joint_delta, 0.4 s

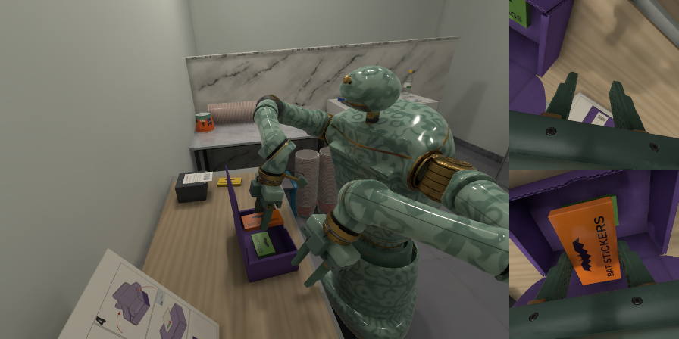R joints 135 -2 -105 78 -105 97 -125, 575 55 121, 24 -4 -97, 15 99 -1, 55. L joints 123 66 -91 123 -121 86 -138, 558 249 113, 46 -19 -87, -7 97 -25, 41. Torso joints 144. Base. Camera 768 559 567, -30 -83 -47, -92 38 -6

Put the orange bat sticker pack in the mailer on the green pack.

R454500480517473456542497 L500500500501500500500500 B500500500
